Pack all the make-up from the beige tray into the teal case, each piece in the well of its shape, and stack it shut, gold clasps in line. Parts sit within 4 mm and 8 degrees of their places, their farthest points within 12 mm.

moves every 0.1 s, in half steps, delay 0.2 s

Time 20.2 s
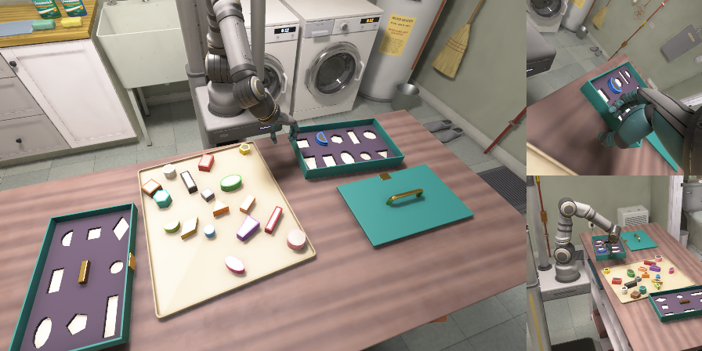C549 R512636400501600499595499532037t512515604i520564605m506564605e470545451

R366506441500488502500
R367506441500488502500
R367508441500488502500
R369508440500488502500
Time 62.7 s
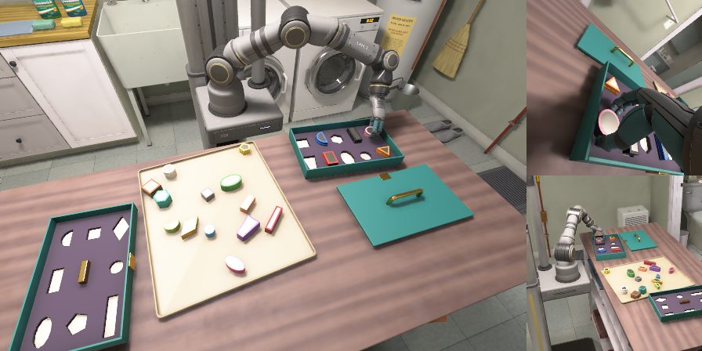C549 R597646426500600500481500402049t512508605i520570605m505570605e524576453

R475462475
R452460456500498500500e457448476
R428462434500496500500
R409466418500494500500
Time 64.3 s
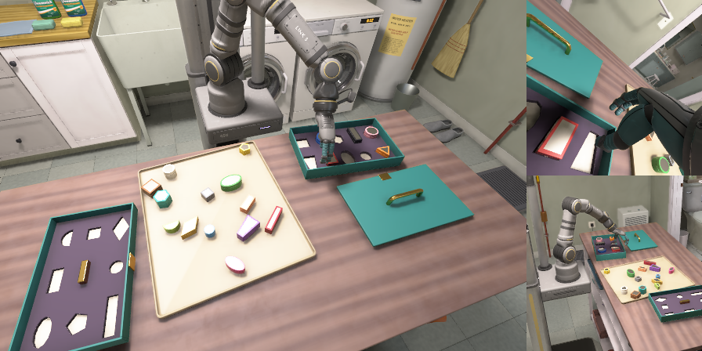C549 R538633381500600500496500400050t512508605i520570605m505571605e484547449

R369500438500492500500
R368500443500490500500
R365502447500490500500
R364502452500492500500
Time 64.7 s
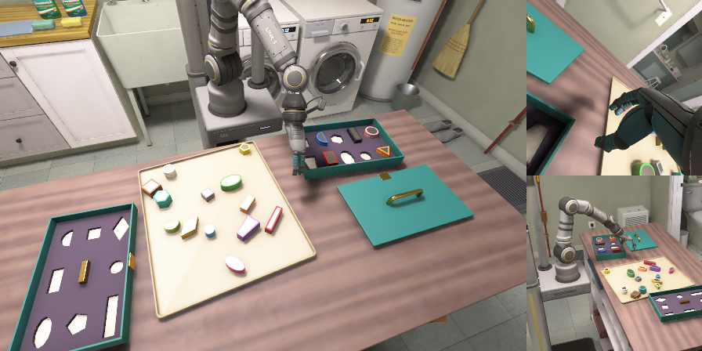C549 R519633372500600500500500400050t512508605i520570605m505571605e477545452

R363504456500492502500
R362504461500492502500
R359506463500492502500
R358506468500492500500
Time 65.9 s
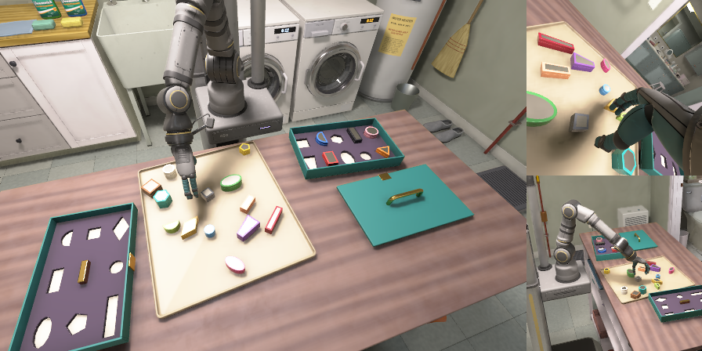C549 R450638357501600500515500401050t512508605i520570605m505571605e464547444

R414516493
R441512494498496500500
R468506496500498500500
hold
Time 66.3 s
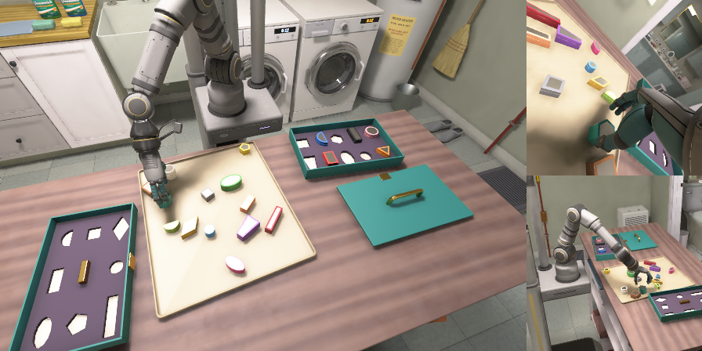C549 R434641356500600500518500402050t512508605i520570605m505571605e458550437

hold
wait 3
R502500500
R502502501
hold
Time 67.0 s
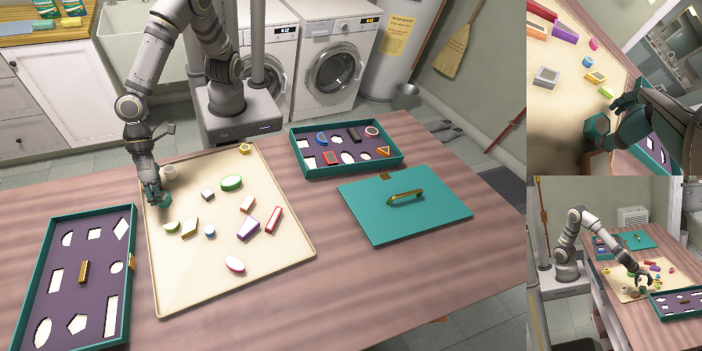C549 R432641356500600500519500402050t512508605i520570605m505571605e457550436

hold
hold
R502510500
R502522500t500502500i500497500m500497500
R502528500t500505500i500495500m500495500
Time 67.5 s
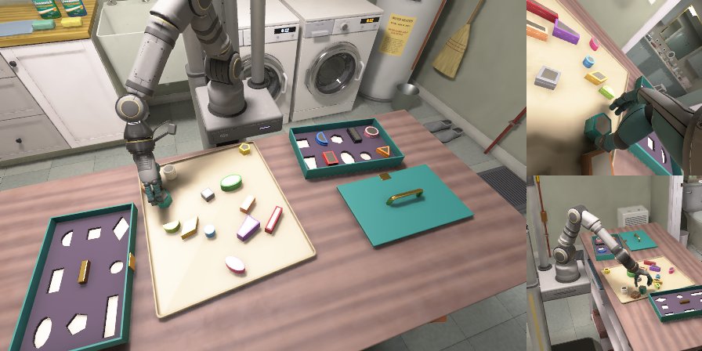C549 R433642356500600500519500402050t512508605i520570605m505571605e457550437

R500526498i500495500m500495500
R501518498t500504500i500495500m500495500
Rt500504500i500495500m500495500
Rt500504500i500495500m500495500
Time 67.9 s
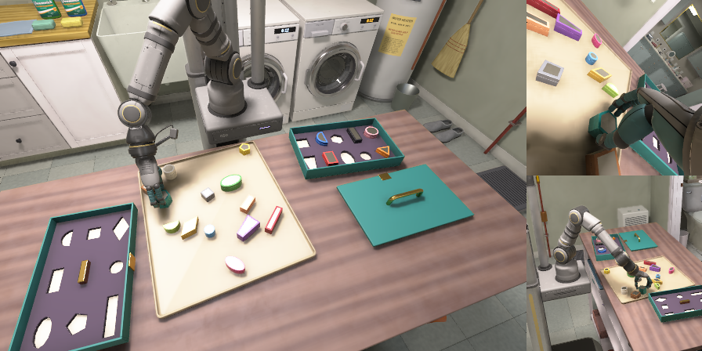C549 R433646356500600500519500402040t512512605i520564605m505565605e456552435

R500502500t500499500i500497500m500495500
Rt501504499m500499499
Rt501510499i499496499m500497499
Rt501516497i499494498m500496498
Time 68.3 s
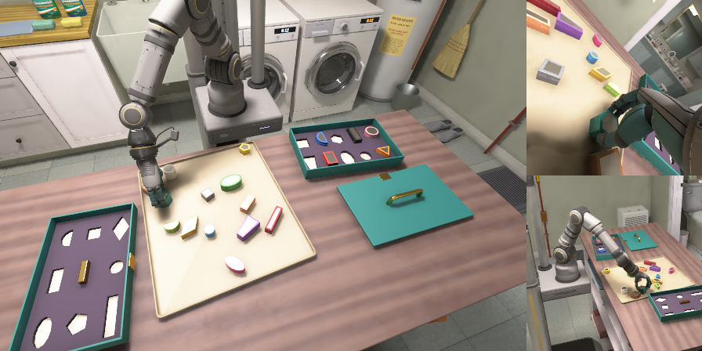C549 R433647356500600500519500402036t513513605i520561606m505562605e456552434

Rm500495499
R504492499t501515497i499492498m500493498
R510480499i499492499
R532464502500502500500t501514498
R560454508500506500500
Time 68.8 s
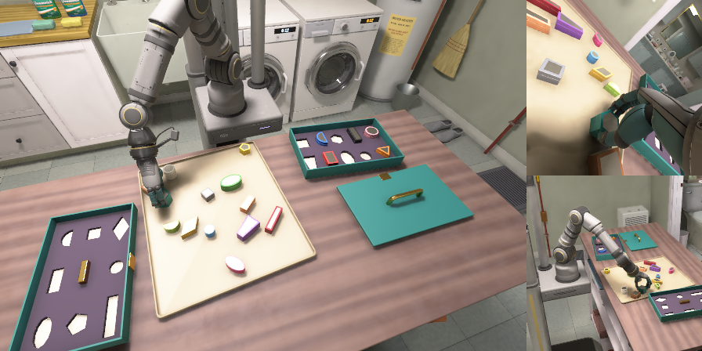C549 R433646356500600500519500402034t513515604i520561605m505562605e456551435

R592452512500508500500
R617454516500512500500
R632462518500512500500
R639468521500514500500
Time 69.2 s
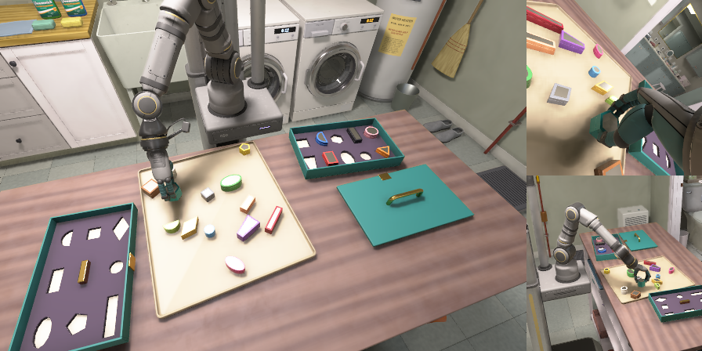C549 R446639358500600500515500401034t513515605i520561605m505562605e463547443

R640476523500514498500
R638480525500514498500
R637484529500514498500
R636486534501514498500
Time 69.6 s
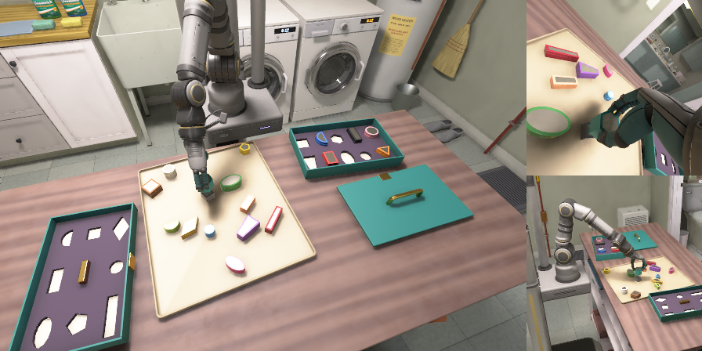C549 R469634361500600500507500400034t513515605i520561605m505562605e468544453

R637488538500514498500
R635490544500516500500
R634492549500516500500
R633494553500516500500
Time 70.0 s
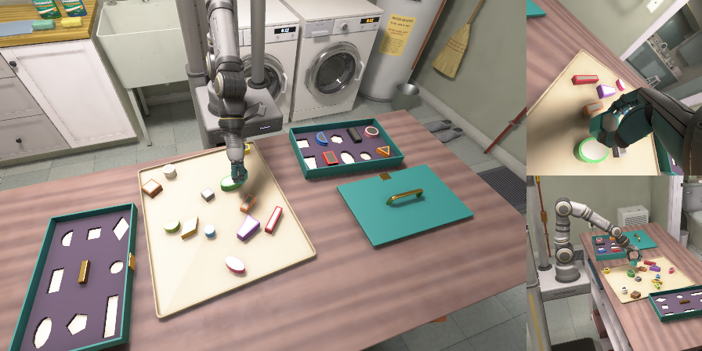C549 R491632368500600500500500400034t513515605i520561605m505562605e471544458

R630496558500514498500
R628498565500514498500
R625500572500514498500
R622502576500514498500
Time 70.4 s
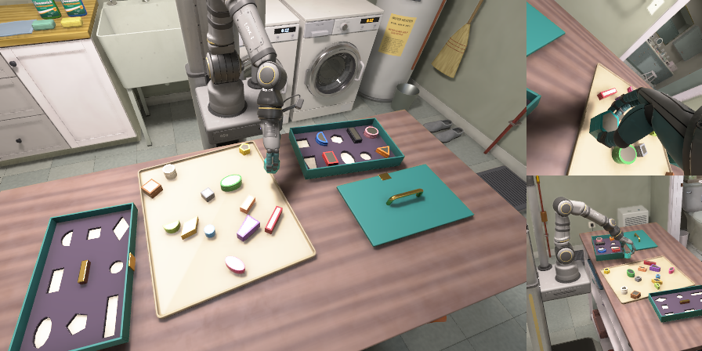C549 R516631379500600500490500400034t513515605i520561605m505562605e473544458

R618504582502516500500
R614506585502514500500
R613508589502514500500
R610510592500514500500
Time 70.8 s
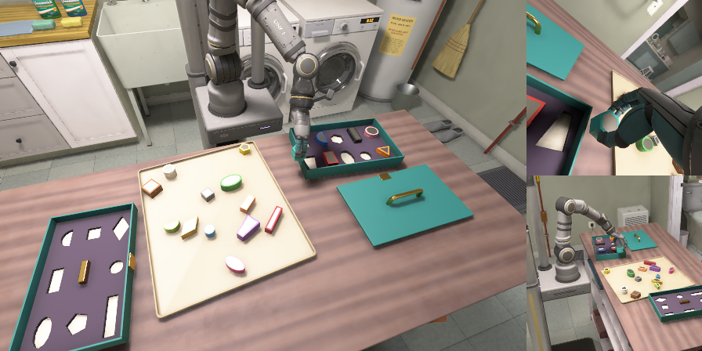C549 R533632390500600500483500401034t513515605i520561605m505562605e479545454

R608514594500514498500
R604516595500514498500
R598522595500514498500
R590528589502514500500
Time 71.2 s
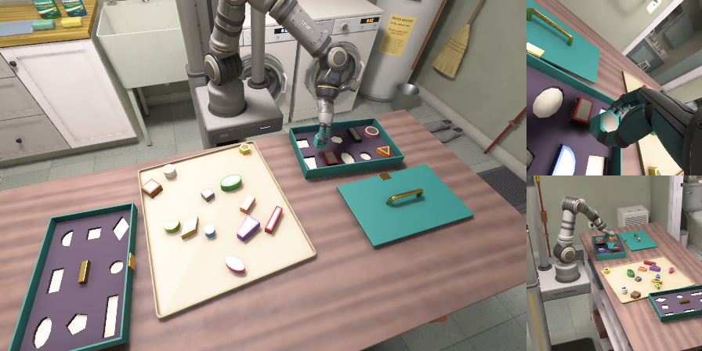C549 R554634408500600500474500403034t513515605i520561605m505562605e489549448

R574532574502512500500
R554534552502508500500
R531528531500504500500
R514518515
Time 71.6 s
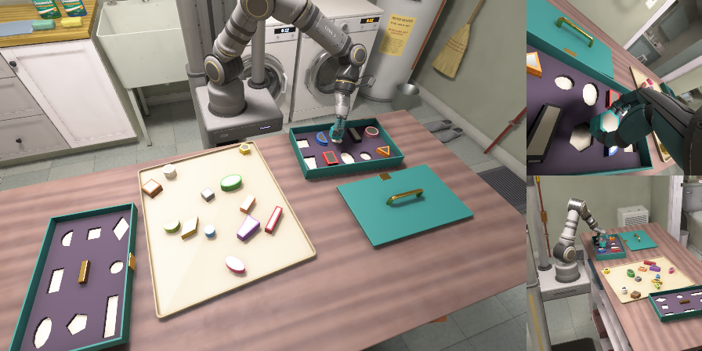C549 R565639419500600500468500405034t513515605i520561605m505562605e501555444

hold
hold
hold
hold
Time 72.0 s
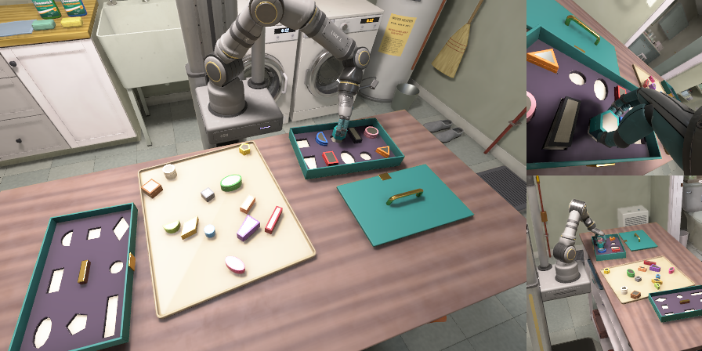C549 R567642421500600500468500405034t513515605i520561605m505562605e504557444

hold
R497498497
R495498497
hold
hold
R498498499500502500500
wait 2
R495502497500502498500
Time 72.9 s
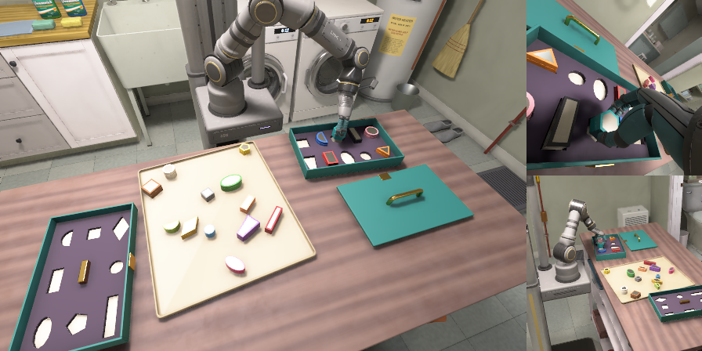C549 R567641421500600500467500406034t513515605i520561605m505562605e504557444

R495504495500504498500t500514497
R495506495
R495508497
R498512499500502500500
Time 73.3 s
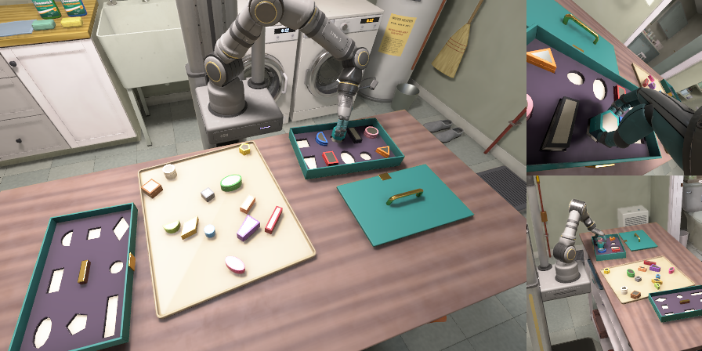C549 R566642420501600500466500406034t512515604i520561605m505562605e504557444

R498514499
R500516498
R498516499
hold
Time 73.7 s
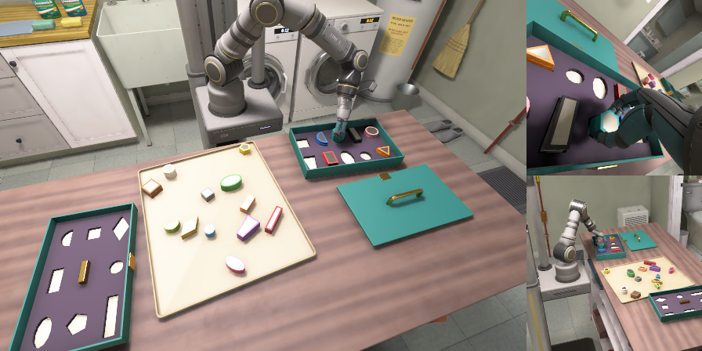C549 R566644420501600500464500407034t512515604i520561605m505562605e505558444

hold
R498500499
hold
hold
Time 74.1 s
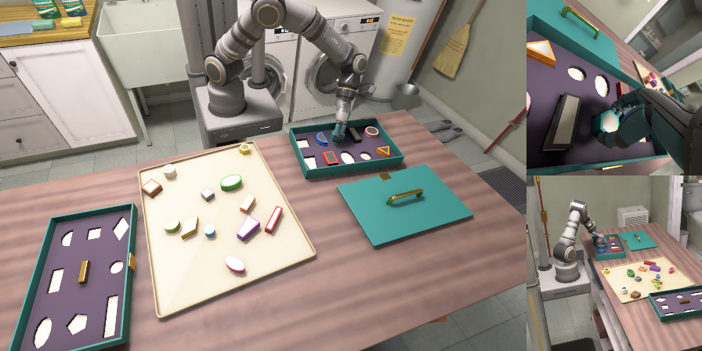C549 R566646420501600500465500406034t512514604i520561605m505562605e505558443

R500498500t501507499i500496499m500497499
R500498502t499500500i500499500m500499500
Rt500499500i500501500m500501500
Rt500499500i500502500m500502500
Rt500499500i500503500m500503500
Rt500498500i500503500m500503500
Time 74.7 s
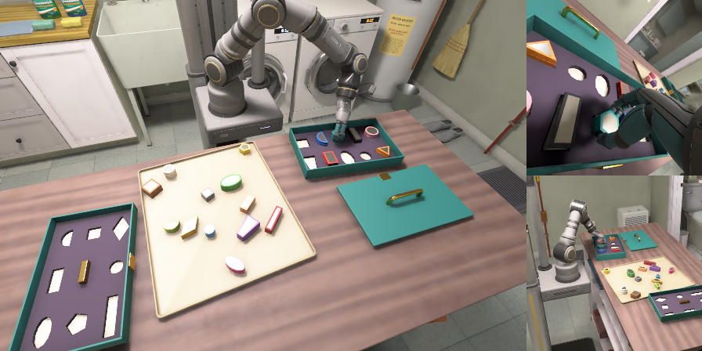C549 R566646421501600500465500407038t512512604i520563605m505563605e506558444

R498498499t500497500i500504500m500503500
Rt501498500i500504500m500503500
R498492499t501500500
R498480499e491496496
R493466489t500497500i500503500m500503500
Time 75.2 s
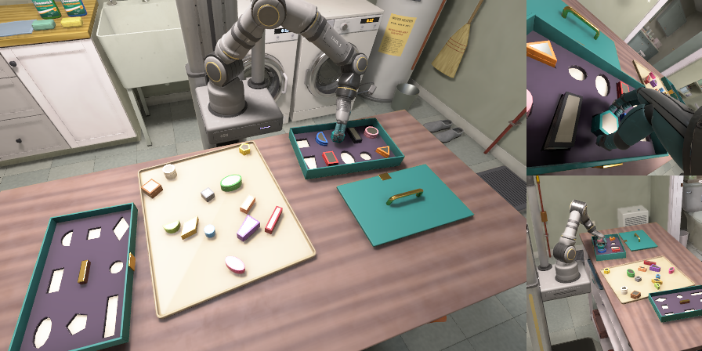C549 R566646421501600500465500406045t512510604i520567605m505567605e505558444

R481458472500496498500m500503500
R464458447500490498500
R446462423499482496500
R430472404499476494500t501500500
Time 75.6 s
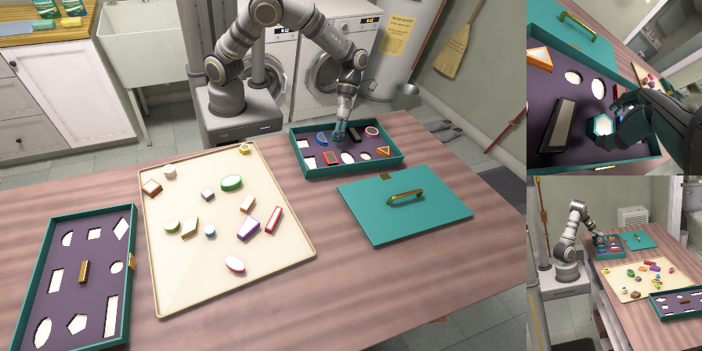C549 R565641418501600499465500406049t512508604i520570605m505570605e501555444

R420480394498472492500
R411486394498470490500
R406490396499468490500
R401494401500468492500
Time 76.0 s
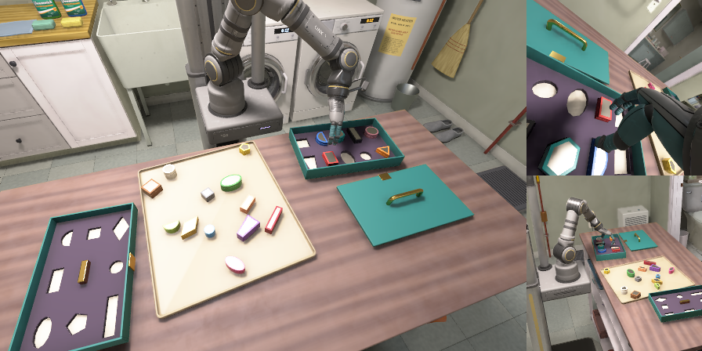C549 R554636403505600499478500402050t513508604i520570605m505571605e488549447

R396498407500470492500
R390500416500470492500
R384504424499470490500
R390504439500472492500
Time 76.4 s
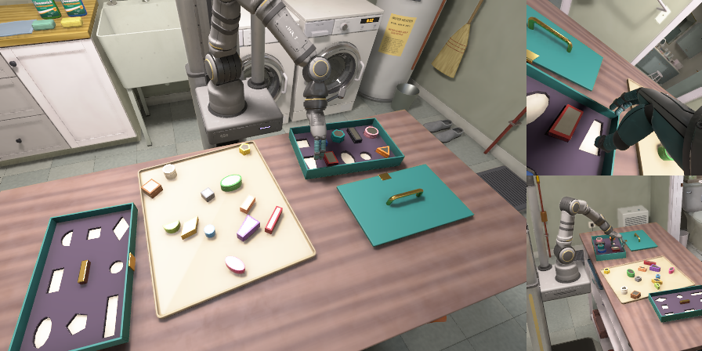C549 R538636387510600500496501400050t513508604i520570605m505571605e478545453

R406504454500476492500
R424504468500480494500
R432504474501482496500
R434502477500484498500
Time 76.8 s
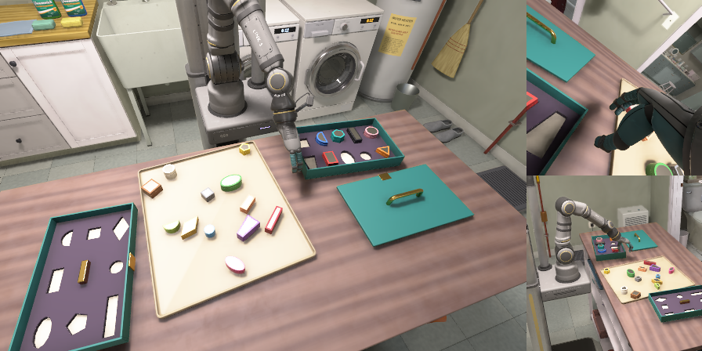C549 R521636378515599503512501401050t513508604i520570605m505571605e473544456

R435504479500486498500
R436504483500486498500
R436506485501486496500
R430506485501482496500
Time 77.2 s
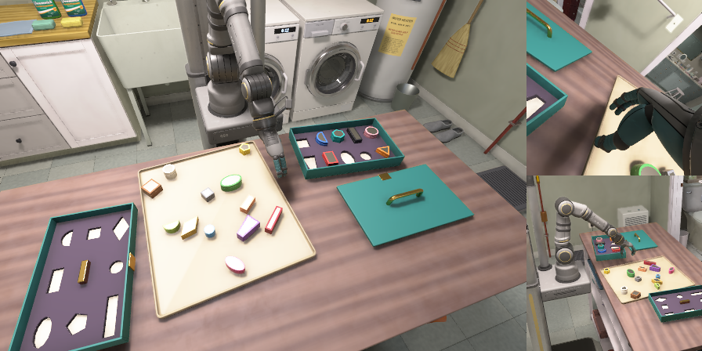C549 R509637374516599505521501402050t513508604i520570605m505571605e472544456

R411510483500478494500
R393512484500474492500
R385512484500472492500
R390514489500474494500
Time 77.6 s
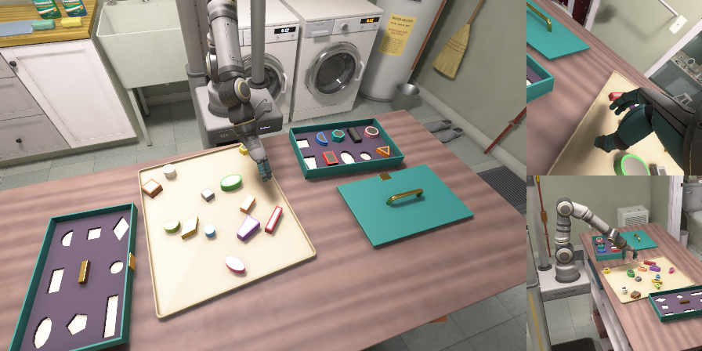C549 R498639373518598507530501405050t513508604i520570605m505571605e470544454

R413512491501478496500
R437510495501484498500
R466506496
hold
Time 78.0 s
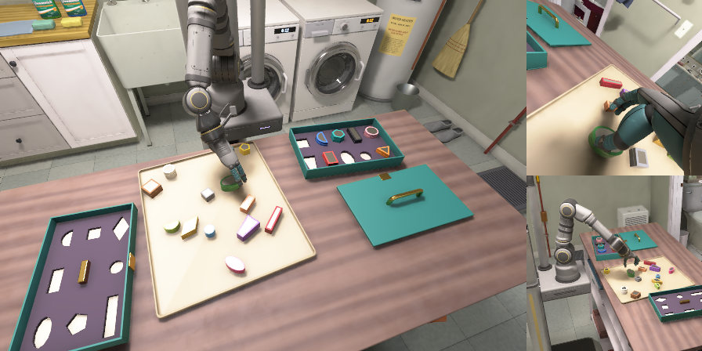C549 R481640371521597510543500410050t513508604i520570605m505571605e467546447

R496500499
hold
hold
hold
hold
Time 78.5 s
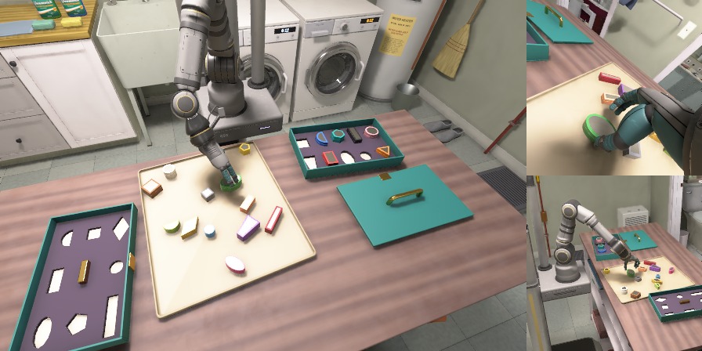C549 R478641371521597511545500411050t513508604i520570605m505571605e467546446

R502500500
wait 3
R502502500
R502508500
R502518500
R502528500
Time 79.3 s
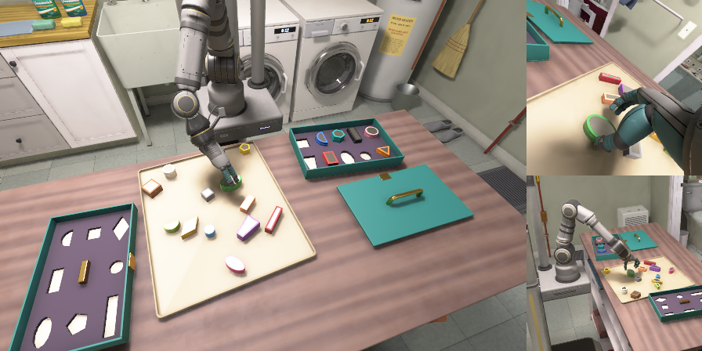C549 R478641371521597511545500411050t513508604i520570605m505571605e467546446

R500536500t500503500i500497500m500497500
R500532500t500505500i500495500m500495500
R500526500t500505500m500495500
R500516498t500505500i500495500m500495500
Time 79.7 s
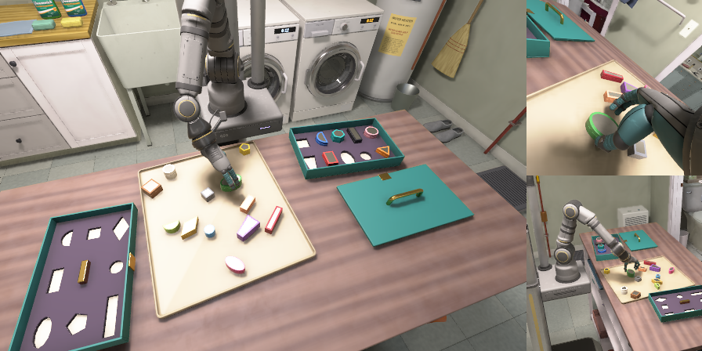C549 R478646371521597511545500411045t513510604i520568605m505568605e466547442

Rt500504500i500495500m500495500
R500504498t500504500i500495500m500495500
Rt500499500i500499500m500499500
Rt500505499i499498499m500498499
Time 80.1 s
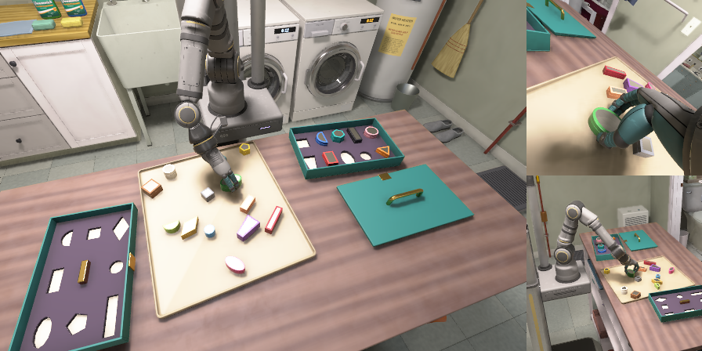C549 R478648371521597511545500411037t513513605i520563606m505563605e466548441

Rt500511498i499495499m500496498
Rt501515498i499494499m500494499
Rm500494499
R502492500i499493499m500493499
R506480500
R520466505500494500500
R542452510500484500500
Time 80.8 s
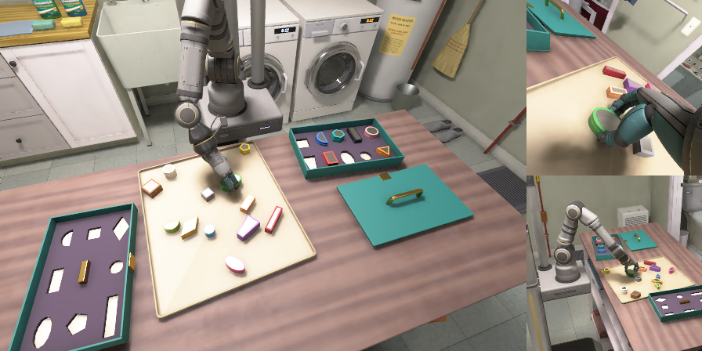C549 R479648371521597511545500411035t513515605i520562605m506562605e466547442

R566446518500474500500
R590448523500464500500
R604456527500458500500
R613466531502454500500
